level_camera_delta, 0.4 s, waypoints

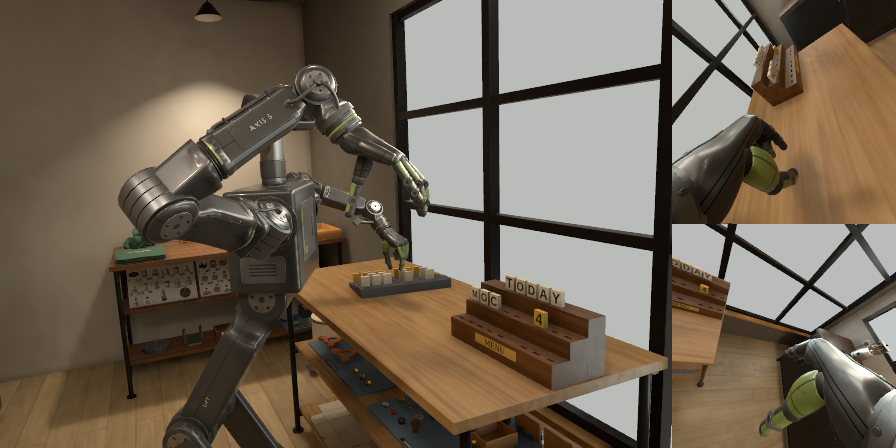R 75 100 798, 0 100 0, 99 0 -12, 96, tips 15 -12 123, 21 106 124, 4 106 125, -13 107 122, -28 104 102. L 187 415 1680, 4 100 -5, -66 7 75, 19, tips 15 -23 124, 15 -71 125, 7 -43 74, -10 -40 66, -21 -39 59. Base. Camera 566, -1 15 99, 100 6 0

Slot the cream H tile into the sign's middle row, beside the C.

R500500501500500500500 L418522639499540499499t500500500i500500500m500500500r500500500l500500500 B500500500
